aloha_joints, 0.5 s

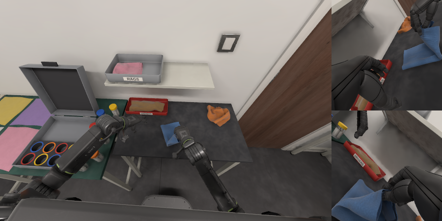R joints -7 11 -29 111 -11 -37 19, 458 -35 102, 42 15 -90, 84 30 44, 0, tips 11 36 105, 19 44 106, 2 43 107, -11 39 102, -23 40 92. L joints 6 39 -23 114 -136 53 173, 469 164 133, 14 -11 -98, -77 62 -18, 59, tips 13 -3 105, 18 -75 105, 3 -75 105, -11 -76 102, -23 -78 91. Torso joints 845. Base. Camera 128 5 709, 63 4 -78, 6 -100 0
[0.106, 0.678, -0.406, 1.984, -2.373, 0.927, 3.011, 0.74, 0.013, -0.003, 0.105, 0.018, -0.075, 0.105, 0.003, -0.075, 0.105, -0.011, -0.076, 0.102, -0.023, -0.078, 0.091, -0.130, 0.193, -0.514, 1.940, -0.199, -0.654, 0.338, 0.00, 0.011, 0.036, 0.105, 0.019, 0.044, 0.106, 0.002, 0.043, 0.107, -0.011, 0.039, 0.102, -0.023, 0.040, 0.092, 0.845, 0.000, 0.000, 0.000]

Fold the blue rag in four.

[0.105, 0.679, -0.406, 1.984, -2.373, 0.926, 3.010, 0.73, 0.013, -0.004, 0.105, 0.018, -0.075, 0.105, 0.003, -0.075, 0.105, -0.011, -0.076, 0.102, -0.023, -0.077, 0.091, 0.183, 0.204, -0.652, 1.738, -0.042, -0.914, 0.413, 0.00, 0.015, 0.061, 0.094, 0.016, 0.028, 0.099, 0.004, 0.033, 0.102, -0.011, 0.039, 0.102, -0.023, 0.040, 0.092, 0.845, 0.000, 0.000, 0.000]
